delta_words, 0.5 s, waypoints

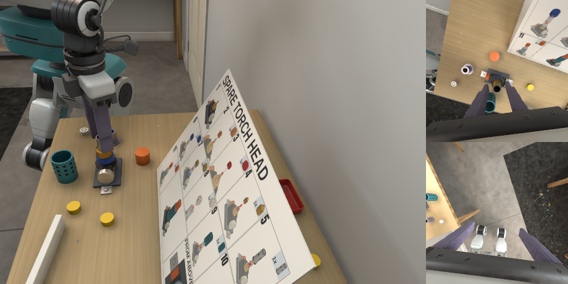R -673 268 692, 0 100 0, -95 0 32, 128. L -211 442 537, 0 100 0, 60 0 -80, 47. Base. Camera 547, 4 63 78, 100 -6 0

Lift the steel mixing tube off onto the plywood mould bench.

R right 0 L right 0 close 47 B500500500
